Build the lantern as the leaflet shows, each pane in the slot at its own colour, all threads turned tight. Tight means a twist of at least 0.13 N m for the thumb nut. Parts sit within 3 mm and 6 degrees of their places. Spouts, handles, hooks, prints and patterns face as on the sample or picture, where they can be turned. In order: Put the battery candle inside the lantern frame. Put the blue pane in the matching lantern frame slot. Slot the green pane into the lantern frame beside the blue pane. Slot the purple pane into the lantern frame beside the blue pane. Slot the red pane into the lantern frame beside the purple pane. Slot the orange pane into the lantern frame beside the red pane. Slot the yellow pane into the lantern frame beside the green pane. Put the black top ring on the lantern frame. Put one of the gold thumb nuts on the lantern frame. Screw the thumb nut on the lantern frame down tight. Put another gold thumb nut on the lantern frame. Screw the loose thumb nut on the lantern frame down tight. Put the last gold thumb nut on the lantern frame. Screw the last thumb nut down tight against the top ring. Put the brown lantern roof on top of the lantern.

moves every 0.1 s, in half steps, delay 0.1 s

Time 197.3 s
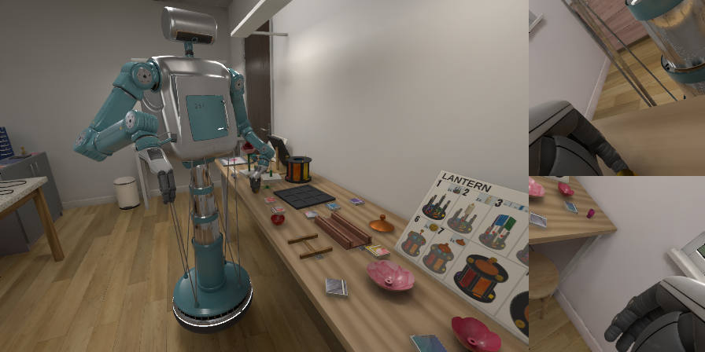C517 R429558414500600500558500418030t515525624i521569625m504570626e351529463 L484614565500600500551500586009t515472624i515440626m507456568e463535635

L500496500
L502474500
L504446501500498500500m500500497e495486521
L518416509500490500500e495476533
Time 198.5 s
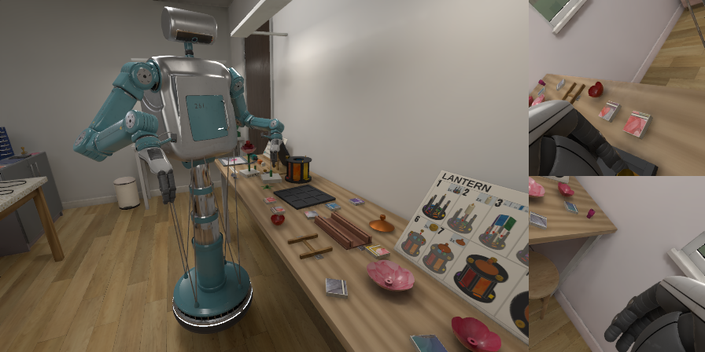C517 R429558414500600500558500418030t515525624i521569625m504570626e351529463 L513581580500600500501500600009t515472624i515440626m507456563e463523649

L611456557500444498500
L611456557502444498500
L607460557502444500500
L600474553500446500500e532510487
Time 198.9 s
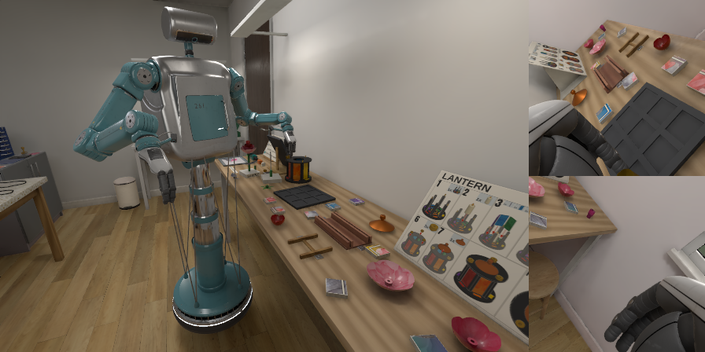C517 R429558414500600500558500418030t515525624i521569625m504570626e351529463 L536571592500600500461500592009t515472624i515440626m507456563e467522649

L586494545500454498500e527514481
L553520528502472498500
L522536513502488498500
L502532502
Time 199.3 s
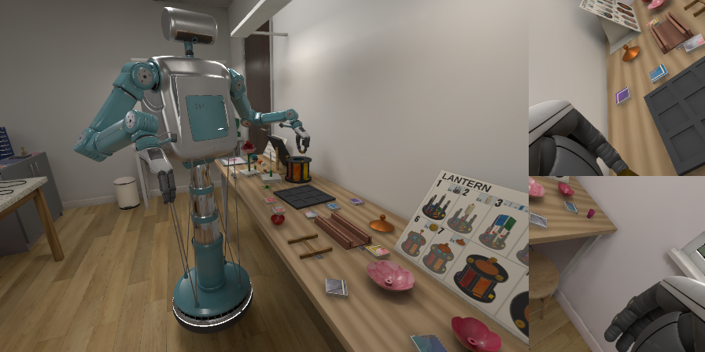C517 R429558414500600500558500418030t515525624i521569625m504570626e351529463 L553569601500600500434500576009t515472624i515440626m507456563e473524646

hold
L500502500
hold
hold
L500502498
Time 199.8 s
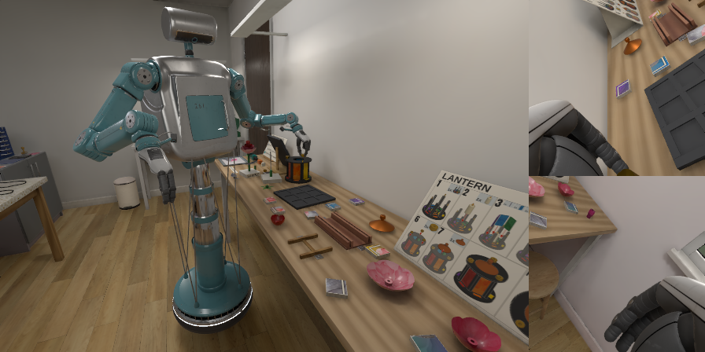C517 R429558414500600500558500418030t515525624i521569625m504570626e351529463 L554574601500600500433500575009t515472624i515440626m507456563e472526645

L498506498
L498510498
L498512498
L500512498
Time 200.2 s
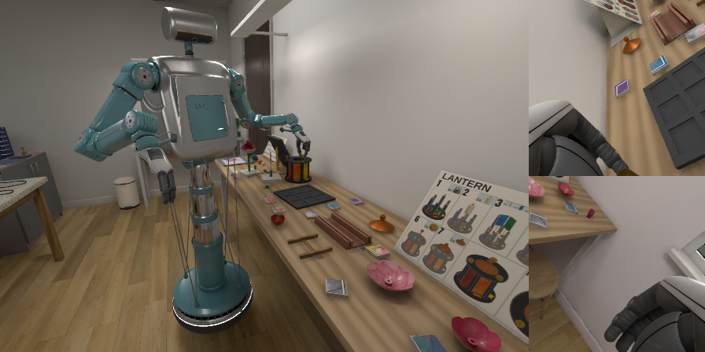C517 R429558414500600500558500418030t515525624i521569625m504570626e351529463 L554575601500600500433500575009t515472624i515440626m507456563e472526645

L500512498500500502500
L500512498
L500510498
L498510500
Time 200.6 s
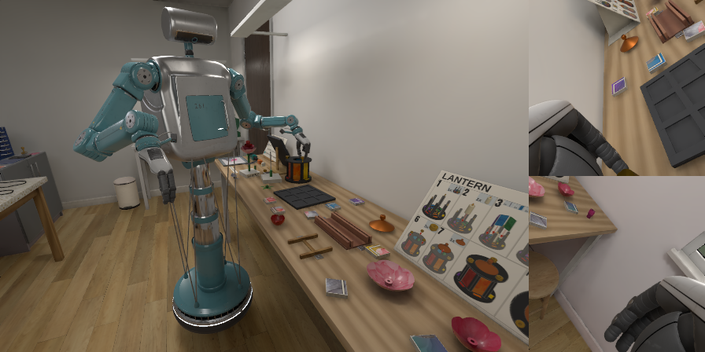C517 R429558414500600500558500418030t515525624i521569625m504570626e351529463 L553577601500600500433500575009t515472624i515440626m507456563e472527644

L500510500
L500510500
L500510500
L500508500
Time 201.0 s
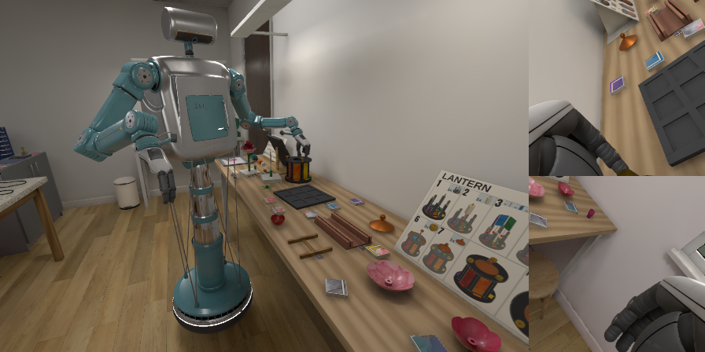C517 R429558414500600500558500418030t515525624i521569625m504570626e351529463 L553580601500600500433500575009t515472624i515440626m507456563e472527643

L500506500
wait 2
Lt501491498i501509497m500499500
Lt500498500i500502500m500499500
Lt500501500i500499500m500501500
Lt500501500i500499500m500501500
Lt500502500i500498500
